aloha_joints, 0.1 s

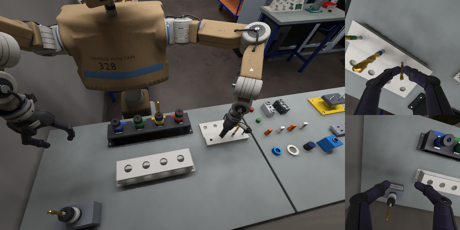R joints 136 16 -124 89 -73 43 54, 418 -209 291, 0 0 -100, -21 98 0, 50, tips 0 -34 146, 0 33 147. L joints 108 55 -126 94 -68 8 -106, 386 433 73, 0 0 -100, 59 -81 0, 2, tips 0 9 146, 0 -10 146. Torso joints 548. Base. Camera 702 96 738, -58 13 -81, 19 98 2
[1.881, 0.953, -2.196, 1.638, -1.179, 0.142, -1.852, 0.01, 0.000, 0.009, 0.146, 0.000, -0.010, 0.146, 2.370, 0.284, -2.163, 1.549, -1.267, 0.753, 0.946, 0.39, 0.000, -0.034, 0.146, 0.000, 0.033, 0.147, 0.548, 0.000, 0.000, 0.000]

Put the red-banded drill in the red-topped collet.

[1.884, 0.953, -2.195, 1.638, -1.182, 0.144, -1.851, 0.00, 0.000, 0.002, 0.143, 0.000, -0.001, 0.142, 2.371, 0.285, -2.163, 1.550, -1.267, 0.752, 0.946, 0.40, 0.000, -0.034, 0.146, 0.000, 0.033, 0.147, 0.548, 0.000, 0.000, 0.000]
